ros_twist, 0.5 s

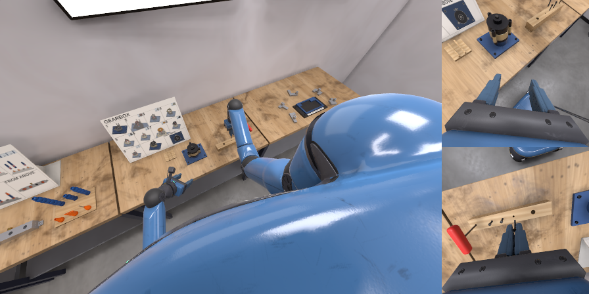R 544 -349 126, 0 0 -100, 6 100 0, 7. L 394 19 136, 39 -52 -76, -80 -60 0, 60. Base. Camera 90 -32 881, 45 -24 -86, -47 -88 0

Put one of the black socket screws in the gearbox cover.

right_twist: {linear: {x: 0.007, y: 0.166, z: 0.051}, angular: {x: 0.00, y: 0.00, z: 1.87}}
right_gripper: {position: 0.000}
left_twist: {linear: {x: 0.000, y: 0.000, z: 0.000}, angular: {x: 0.00, y: 0.00, z: 0.00}}
left_gripper: {position: 0.060}
cmd_vel: {linear: {x: 0.000, y: 0.000}, angular: {z: 0.000}}
